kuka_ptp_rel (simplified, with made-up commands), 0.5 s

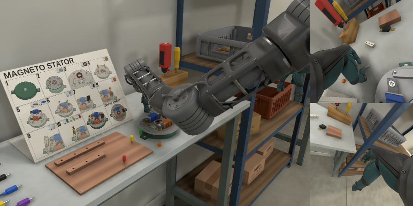R joints 82 30 -107 131 35 -89 107, 384 -30 109, 0 0 -100, 100 0 0, 86, tips 15 -4 125, 24 97 125, 6 98 125, -10 40 66. L joints 17 45 -7 77 68 -63 -41, 566 461 13, 0 0 -100, -86 51 0, 10, tips 17 -29 106, 18 -64 108, 7 -44 74, -10 -40 66. Torso joints 407. Base. Camera -473 733 529, 88 -25 -41, -27 -96 1

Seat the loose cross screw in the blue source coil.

R: GRIP(86.2)
L: PTP_REL {A1 -1.14, A2 -1.07, A3 -0.23, A4 -0.70, A5 -1.06, A6 2.16, A7 0.45}
L: GRIP(10.3)
